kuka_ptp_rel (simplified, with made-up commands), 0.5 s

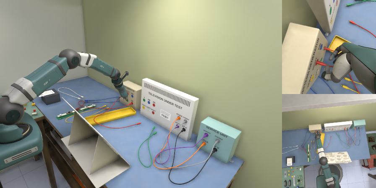R joints -12 57 65 34 126, 788 174 120, 53 61 -59, -5 -67 -74, 13, tips 17 28 106, 17 66 108, 7 44 71. Torso joints 623. Base. Camera 13 -795 720, 63 64 -43, 73 -68 5

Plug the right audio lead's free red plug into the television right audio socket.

PTP_REL {A1 0.17, A2 -1.55, A3 2.43, A4 -0.83, A5 0.26}
GRIP(13.2)
SET_thumb({thumb_x -0.1, thumb_y -1.5, thumb_z 0.0})
SET_middle({middle_x 0.0, middle_y -1.0, middle_z 0.3})
SET_base({forward -0.1, left 0.0, turn_left 0.04})
